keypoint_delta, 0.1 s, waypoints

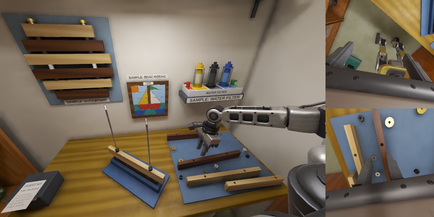R 188 445 387, -14 99 -3, -22 0 97, 31. L -340 134 38, 0 100 0, 85 0 53, 110. Base. Head -32 29. Camera 579, 0 48 88, 100 0 0

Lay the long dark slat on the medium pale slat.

R530514512525503505526503505 L499500500 B500500500 E499502
